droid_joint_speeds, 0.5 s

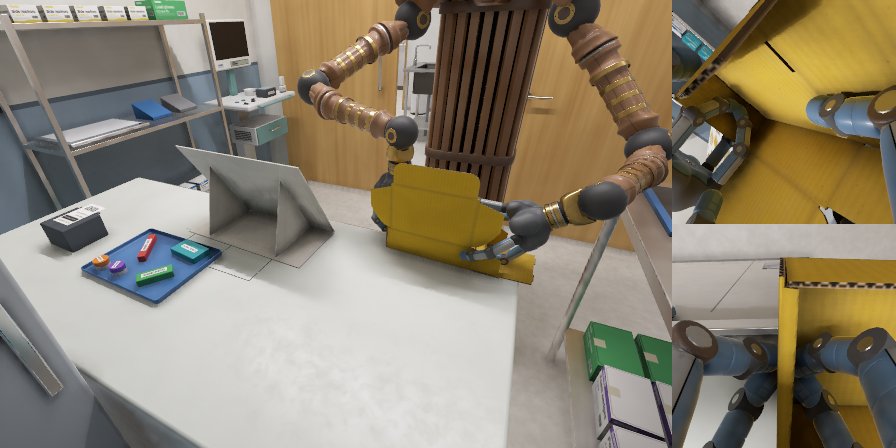R joints 37 68 -101 100 66 -84 23, 636 -93 24, 1 0 -100, 73 69 1, 9, tips 0 -16 171, 13 4 169, 3 13 171, -12 -5 169. L joints 63 43 -87 91 94 -69 -72, 649 113 47, 3 -82 -57, -1 57 -82, 114, tips 0 37 179, 89 -2 178, 0 -97 179, -66 -4 180. Torso joints 374. Base. Camera 1441 143 549, -76 -40 -52, -45 89 -4

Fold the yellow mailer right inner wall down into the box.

[-0.02, 0.03, 0.01, -0.01, 0.03, 0.01, -0.03, 1.00, 0.000, 0.000, 0.000, 0.000, 0.000, 0.000, 0.000, 0.000, 0.000, -0.002, 0.000, 0.002, 0.00, 0.00, 0.01, 0.01, 0.00, 0.01, 0.03, 0.32, 0.000, 0.000, 0.000, 0.000, 0.000, 0.000, 0.000, 0.000, 0.000, 0.000, 0.000, 0.000, 0.001, 0.000, 0.000, 0.000]
